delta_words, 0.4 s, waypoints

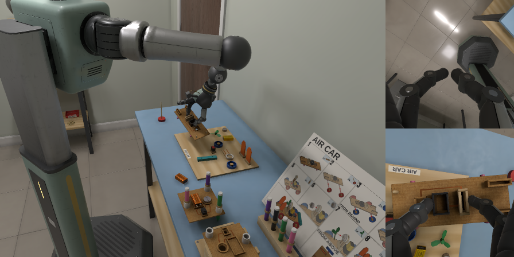R 12 612 1099, -42 91 6, -48 -27 84, 48, tips 0 -33 145, 23 98 134, 0 33 147, -23 102 129. L -556 346 1490, 0 100 0, 80 0 -60, 3, tips 0 11 145, 23 -101 131, 0 -9 146, -23 -101 131. Base. Camera 743, 1 52 86, 100 -2 0

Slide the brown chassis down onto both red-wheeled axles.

R left 31 up 12 away 60 tipaway 27 ccw 15 tipright 8 close 14t500507498i500503497m500488498r500500500 L right 1 away 1 tipaway 0 open 1t500500500i500498498m500499500r500498498 B500500500
